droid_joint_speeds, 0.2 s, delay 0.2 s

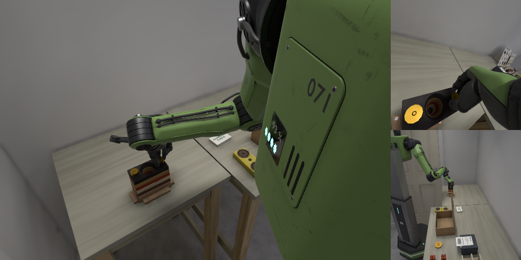R joints -14 34 108 -107 113, 292 -430 124, 0 1 -100, -31 -95 -1, 15, tips 16 31 124, 24 60 125, 6 62 126, -10 41 65. Torso joints 928. Base. Camera 210 135 686, -5 -78 -62, -100 8 -2

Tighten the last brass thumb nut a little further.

[0.00, 0.00, 0.00, 0.00, 0.00, 0.86, 0.000, 0.000, 0.000, 0.000, 0.000, 0.000, 0.000, 0.000, 0.000, 0.000, 0.000, 0.000, 0.000, 0.000, 0.000, 0.00]
